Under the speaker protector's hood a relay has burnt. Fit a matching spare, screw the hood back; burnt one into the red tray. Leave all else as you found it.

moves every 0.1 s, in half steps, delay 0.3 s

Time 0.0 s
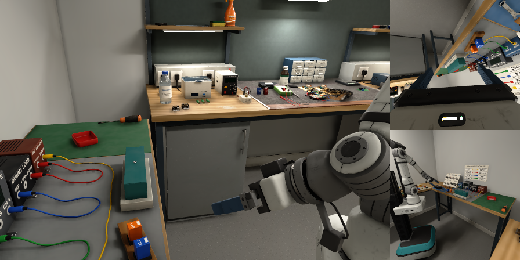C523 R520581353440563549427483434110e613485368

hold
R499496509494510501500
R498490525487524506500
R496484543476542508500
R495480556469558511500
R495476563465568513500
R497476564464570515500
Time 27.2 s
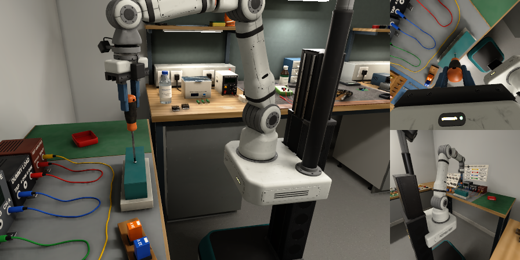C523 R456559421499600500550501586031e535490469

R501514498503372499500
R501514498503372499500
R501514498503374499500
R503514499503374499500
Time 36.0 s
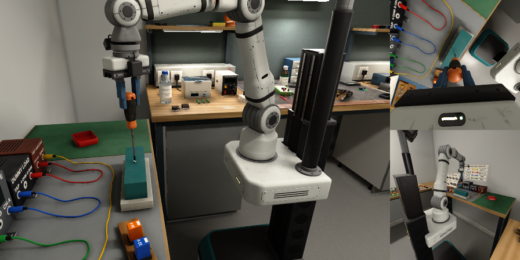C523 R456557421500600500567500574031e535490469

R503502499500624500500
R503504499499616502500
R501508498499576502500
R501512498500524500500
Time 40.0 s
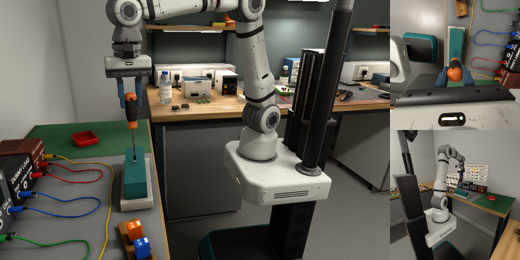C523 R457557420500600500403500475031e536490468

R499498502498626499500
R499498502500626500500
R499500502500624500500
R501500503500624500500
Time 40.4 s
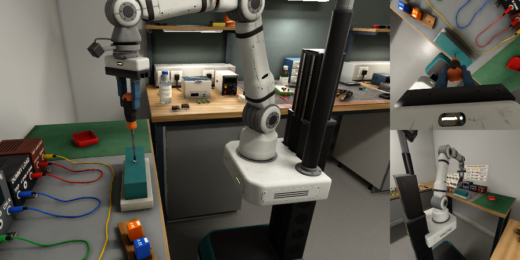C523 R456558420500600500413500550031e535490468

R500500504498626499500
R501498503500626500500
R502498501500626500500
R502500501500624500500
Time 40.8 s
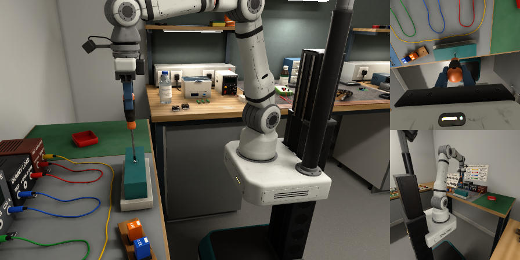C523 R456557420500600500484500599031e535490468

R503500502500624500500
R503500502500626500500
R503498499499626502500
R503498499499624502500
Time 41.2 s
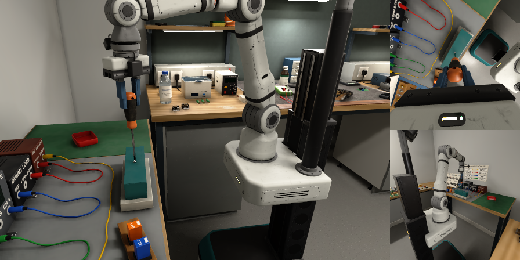C523 R456557420500600500567500574031e535490469

R503500499500624500500
R503504499498618499500
R500510500500576500500
R500512500500522500500
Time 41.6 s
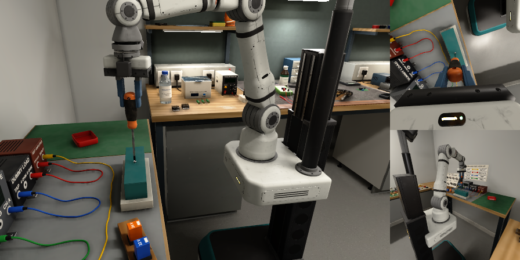C523 R457557421500600500599500484031e536490469

R500512500500456500500
R497512501500406500500
R497510501500380500500
R497510501502374501500
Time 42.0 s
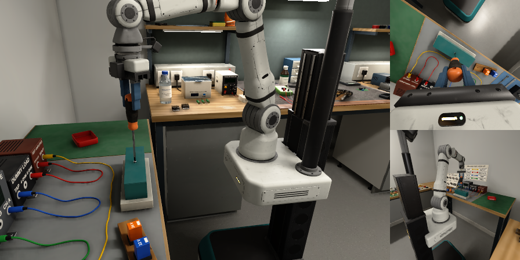C523 R457558421500600500576500435031e536490469

R496510500502372501500
R496510500503372499500
R497510498501372498500
R497510498502372501500
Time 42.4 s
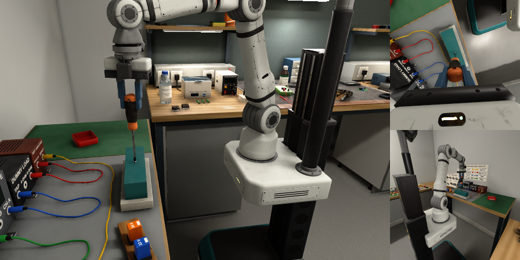C523 R457559421500600500600500504031e536490469

R498510499502372501500
R498510496503374499500
R498510496503374499500
R499510497503372499500
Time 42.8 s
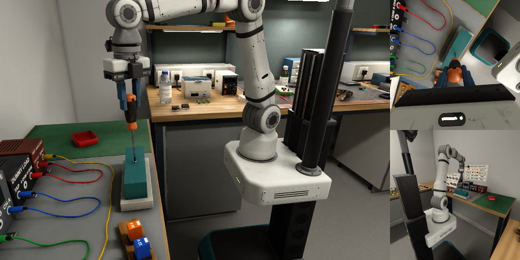C523 R456559421500600500560501580031e535490469

R501510498500372500500
R500510500500372500500
R501510498503372499500
R501510498503372499500
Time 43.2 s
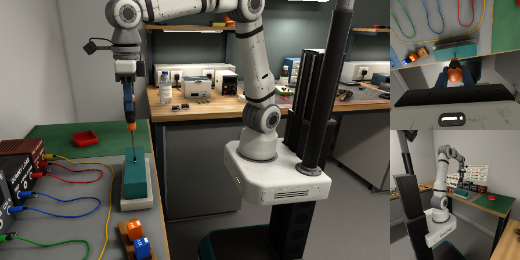C523 R456559420500600500487500599031e535490468

R501510498503374499500
R502510501501374498500
R502510501502372501500
R502510501502372501500
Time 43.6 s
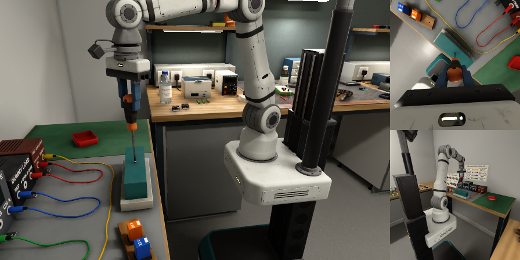C523 R457559420500600500409500542031e535490468

R501510503502372501500
R499510502503380499500
R499510502501422498500
R499510502500468500500
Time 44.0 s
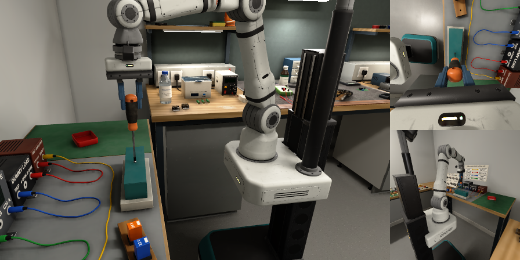C523 R457558420499600499406499466031e536490469

hold
hold
R498500499
R498492499503506499500
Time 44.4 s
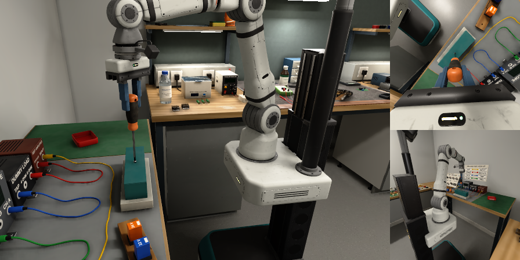C523 R457558420500600499447499415031e536490469

R498490499500548500500
R498492499500594500500
R498496499500618500500
R498500499500624500500
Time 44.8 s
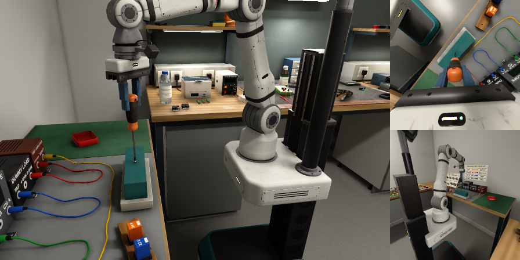C523 R457558420500600499447500415031e536490469

R498500499500626500500
R499498502500626500500
R497500501498624499500
R499500502498624499500
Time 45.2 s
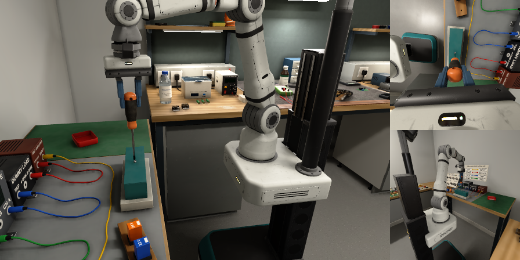C523 R457557420500600500403500475031e536490468

R499500502500626500500
R499498502500626500500
R499500502500624500500
R500498504498624499500
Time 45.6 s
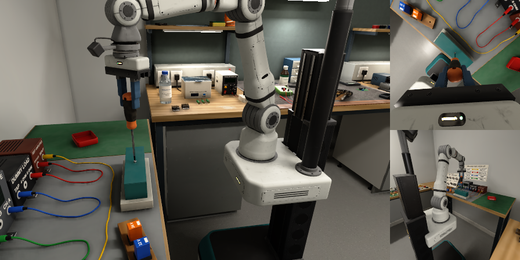C523 R456557420500600500420500559031e535490468

R501500503498626499500
R501500503500626500500
R502500501500624500500
R502498501500624500500
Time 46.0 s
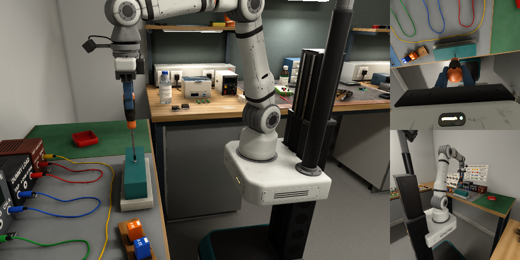C523 R456557420500600500484500599031e535490468

R502498501500626500500
R503500502500626500500
R503500502500626500500
R503498499499624502500
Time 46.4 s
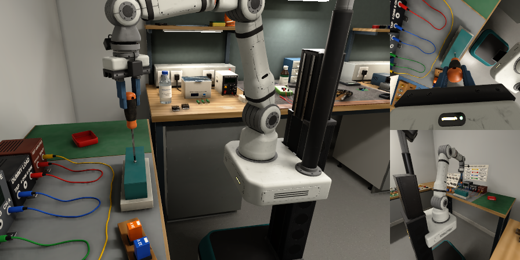C523 R456557421500600500567500575031e535490469

R501500498499624502500
R503504499500616500500
R502508501500576500500
R500512500500524500500
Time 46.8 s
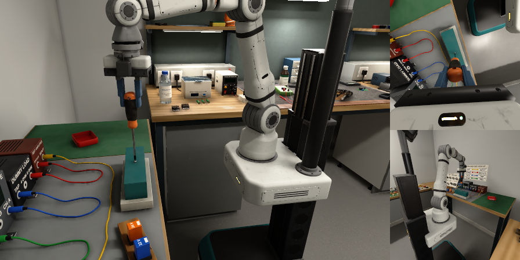C523 R457557421500600500599500484031e536490469

R500512500500458500500
R497512501502406501500
R497510501502378501500
R496510500502372501500
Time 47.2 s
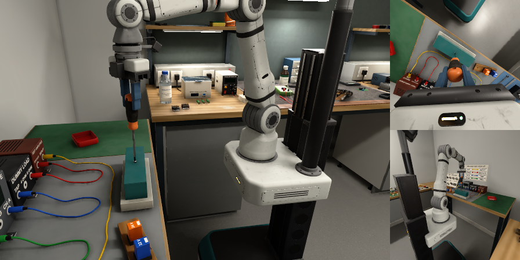C523 R457558421500600500576500435031e536490469

R496510500501372498500
R496510500501374498500
R497510498502374501500
R498510499502372501500
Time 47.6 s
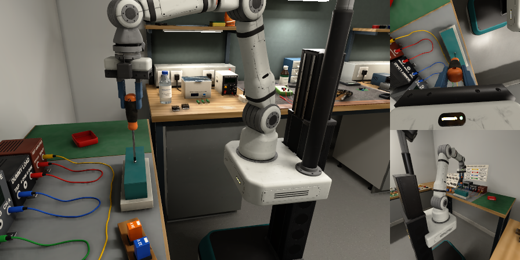C523 R457558421499600500600501504031e536490469

R497510498503372499500
R497510498501372498500
R499510497503374499500
R499510497502374501500
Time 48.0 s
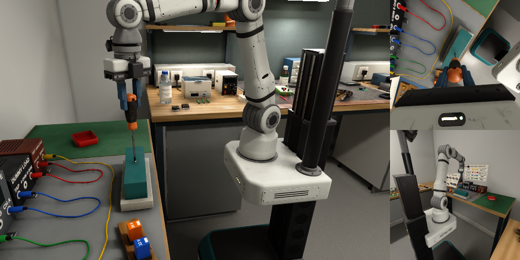C523 R456558421499600500560501580031e536490469

R501510498502372501500
R501510498501372498500
R501510498503372499500
R501510498503372499500
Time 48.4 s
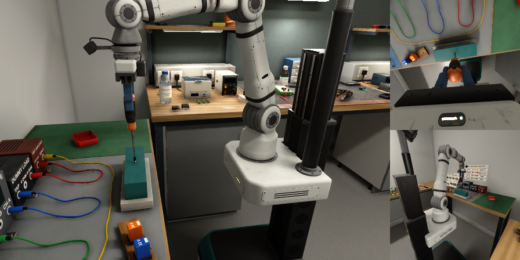C523 R456558420500600500487500599031e535490468

R500510500503372499500
R502510501503374499500
R502510501503374499500
R502510501502372501500
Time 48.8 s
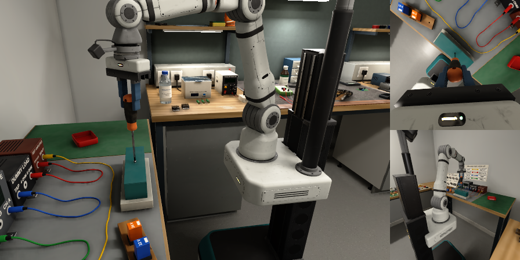C523 R457558420500600500409500542031e535490468

R501510503503372499500
R501510503503380499500
R499510502503422499500
R499510502500468500500
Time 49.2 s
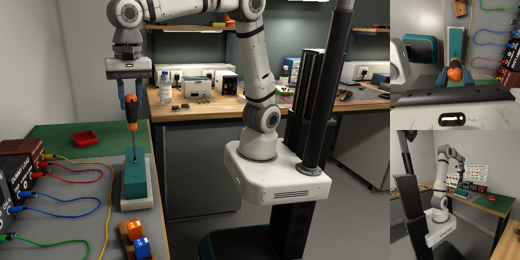C523 R457558420500600500410499456031e536490468

hold
hold
R498500499
R498492499503506499500
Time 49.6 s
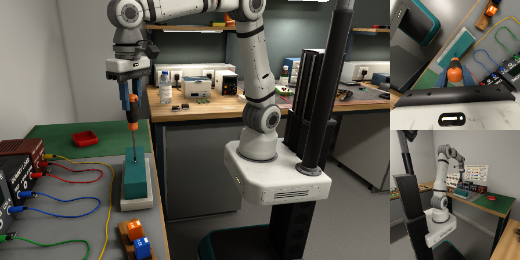C523 R457558420500600500447500415031e536490469

R498490499500548500500
R500492500500594500500
R500496500500620500500
R498500499500624500500
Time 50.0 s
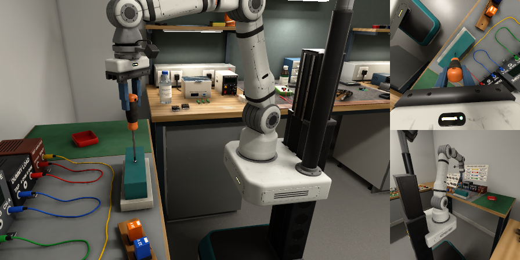C523 R457558420500600500447500415031e536490468

R498500499500624500500
R497500501500624500500
R497498501500626500500
R497500501498626499500
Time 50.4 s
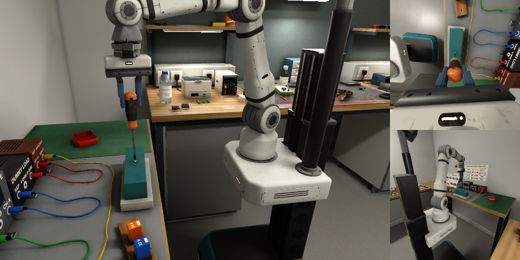C523 R457557420500600500406500465031e536490468

R499498502498624499500
R498500503500624500500
R499500502500626500500
R501500503500626500500
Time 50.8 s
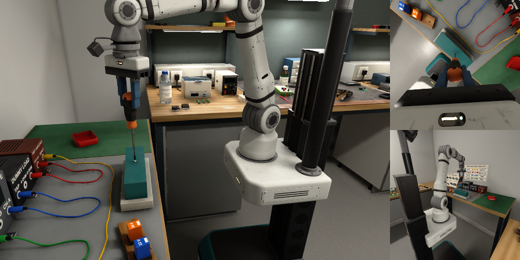C523 R456557420500600500420500560031e535490468

R501498503500624500500
R501498503500624500500
R501500503500626500500
R501500503499626502500
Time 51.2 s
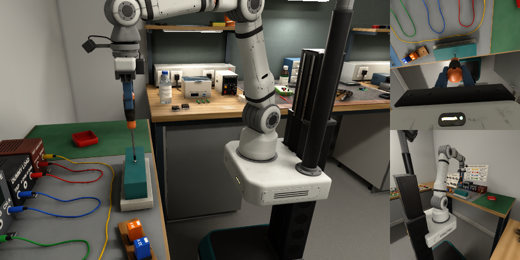C523 R456557420500600500496500600031e535490468

R502500501499626502500
R504498500500624500500
R504498500498624499500
R502500501498626499500
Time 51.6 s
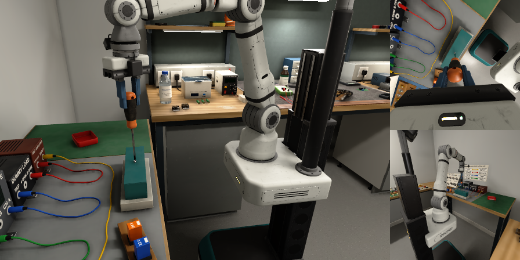C523 R456557421500600500575500566031e535490469

R502500501500626500500
R503502499500616500500
R503508499500576500500
R501514498500522500500
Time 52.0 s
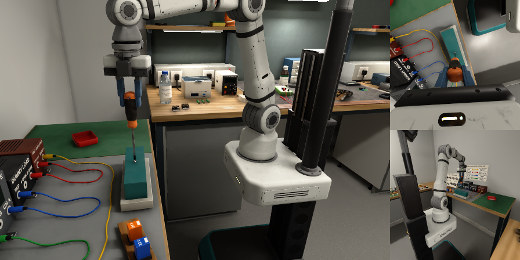C523 R457557421500600499599500484031e536490469

R498512499500456500500
R497512501502406501500
R497510501502380501500
R497510501500374500500
